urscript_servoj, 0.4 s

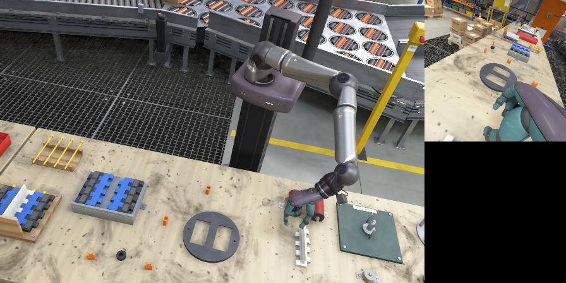R joints -73 83 -65 58 24 62 116, 596 362 125, 33 8 -94, 33 -94 4, 21, tips 15 22 124, 15 72 126, 7 43 74, -10 40 66, -22 39 59. Torso joints 815. Base. Camera 1429 336 1163, -68 -25 -68, -44 89 11
servoj([-1.2777, 1.4414, -1.1262, 1.0167, 0.4170, 1.0805, 2.0165])
rq_move(200)
set_thumb([0.015, 0.022, 0.124])
set_index([0.015, 0.072, 0.126])
set_middle([0.007, 0.043, 0.074])
set_ring([-0.010, 0.040, 0.066])
set_little([-0.022, 0.039, 0.059])
set_torso([0.815])
set_base([0.000, 0.000, 0.0000])

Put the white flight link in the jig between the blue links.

servoj([-1.2399, 1.5599, -1.0967, 0.7798, 0.4367, 1.1797, 2.1807])
rq_move(201)
set_middle([0.007, 0.043, 0.075])
set_little([-0.022, 0.040, 0.059])
